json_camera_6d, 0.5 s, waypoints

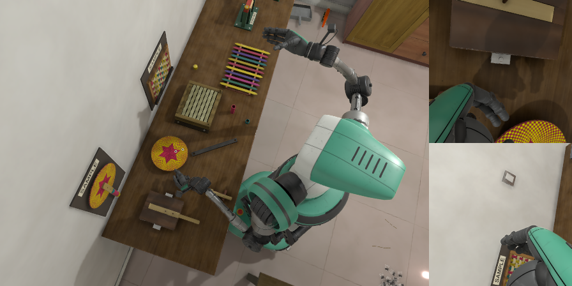R 210 -386 1032, -98 11 -17, -19 -78 59, 96, tips 15 -12 123, 21 106 124, 4 106 125, -13 107 122, -28 104 102. L -189 154 1370, -58 -58 57, 10 -74 -66, 24, tips 15 -27 124, 24 -66 125, 6 -67 125, -10 -41 66, -22 -39 60. Base. Camera 1413, 5 -34 -94
{"right": {"position": [0.210, -0.386, 1.032], "rotation": [0.072, -0.615, -0.785, -0.190, -0.781, 0.594], "gripper": 0.096, "thumb": [0.015, -0.012, 0.123], "index": [0.021, 0.106, 0.124], "middle": [0.004, 0.106, 0.125], "ring": [-0.013, 0.107, 0.122], "little": [-0.028, 0.104, 0.102]}, "left": {"position": [-0.189, 0.154, 1.370], "rotation": [-0.806, 0.326, -0.493, 0.102, -0.745, -0.659], "gripper": 0.024, "thumb": [0.015, -0.027, 0.124], "index": [0.024, -0.066, 0.125], "middle": [0.006, -0.067, 0.125], "ring": [-0.010, -0.041, 0.066], "little": [-0.022, -0.039, 0.060]}, "base": [0.000, 0.000, 0.000]}

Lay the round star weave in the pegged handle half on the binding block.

{"right": {"position": [0.210, -0.385, 1.031], "rotation": [0.073, -0.613, -0.787, -0.190, -0.783, 0.592], "gripper": 0.096, "thumb": [0.015, -0.012, 0.123], "index": [0.021, 0.106, 0.124], "middle": [0.004, 0.106, 0.125], "ring": [-0.013, 0.107, 0.122], "little": [-0.028, 0.104, 0.102]}, "left": {"position": [-0.195, 0.156, 1.396], "rotation": [-0.900, 0.380, -0.212, -0.174, -0.761, -0.625], "gripper": 0.025, "thumb": [0.015, -0.027, 0.124], "index": [0.024, -0.067, 0.125], "middle": [0.006, -0.067, 0.125], "ring": [-0.010, -0.041, 0.066], "little": [-0.021, -0.039, 0.060]}, "base": [0.000, 0.000, 0.000]}
